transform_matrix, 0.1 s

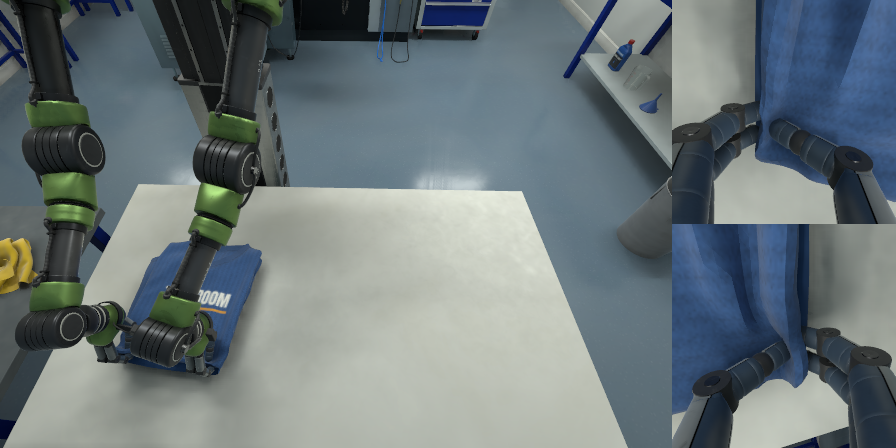R 609 -102 860, 19 0 -98, 98 0 19, 2, tips 0 -2 143, 12 16 147, -12 18 146. L 608 102 858, 19 0 -98, -98 0 -19, 4, tips 0 -3 139, 12 -22 148, -12 -26 148. Base. Camera 766 426 1677, -58 -6 -81, -11 99 0
right matrix: 0.004 0.983 0.185 0.609 1.000 -0.004 0.000 -0.102 0.000 0.185 -0.983 0.860; gripper: 0.002; thumb: 0.000 -0.002 0.143; index: 0.012 0.016 0.147; middle: -0.012 0.018 0.146
left matrix: -0.004 -0.982 0.189 0.608 -1.000 0.004 -0.001 0.102 0.001 -0.189 -0.982 0.858; gripper: 0.004; thumb: 0.000 -0.003 0.139; index: 0.012 -0.022 0.148; middle: -0.012 -0.026 0.148
base: 0.000 0.000 0.000

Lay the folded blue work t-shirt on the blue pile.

right matrix: 0.004 0.982 0.190 0.610 1.000 -0.004 -0.001 -0.103 0.000 0.190 -0.982 0.856; gripper: 0.000; thumb: 0.000 0.012 0.135; index: 0.012 -0.001 0.140; middle: -0.012 0.005 0.141
left matrix: -0.004 -0.981 0.192 0.610 -1.000 0.004 0.000 0.102 -0.001 -0.192 -0.981 0.855; gripper: 0.009; thumb: 0.000 -0.007 0.137; index: 0.012 -0.032 0.148; middle: -0.012 -0.037 0.148
